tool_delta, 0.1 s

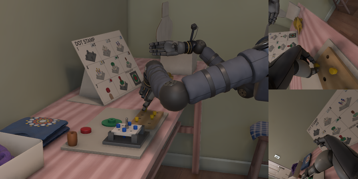R 130 302 1879, -53 -6 -85, -85 3 53, 96, tips 15 -12 123, 21 106 124, 4 106 125, -13 107 122, -28 104 102. L 45 513 1606, -37 92 12, -30 0 -95, 3, tips 15 -34 126, 15 -60 126, 7 -44 74, -10 -41 66, -21 -39 59. Base. Camera 562, 0 26 96, 100 0 0

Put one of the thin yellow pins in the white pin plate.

R500500500 L500500500500500500497t501492497i501508497m500500498r500500498l501500498 B500500500
